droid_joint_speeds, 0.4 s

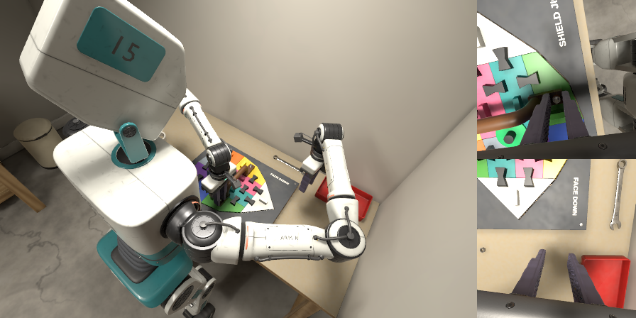R joints 87 55 -77 93 -91 101 -48, 490 -320 137, 0 0 -100, 100 -8 0, 40. L joints 94 -5 -99 106 91 -80 -160, 271 -88 57, 0 0 -100, -100 2 0, 21. Torso joints 382. Base. Camera -92 -421 882, 52 38 -76, 63 -78 5

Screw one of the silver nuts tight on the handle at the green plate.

[-0.01, 0.00, 0.00, 0.00, -0.01, -0.01, 0.00, 0.69, 0.01, -0.01, -0.03, -0.01, 0.01, 0.03, 2.12, 0.83, 0.006, 0.000, 0.000, 0.000]
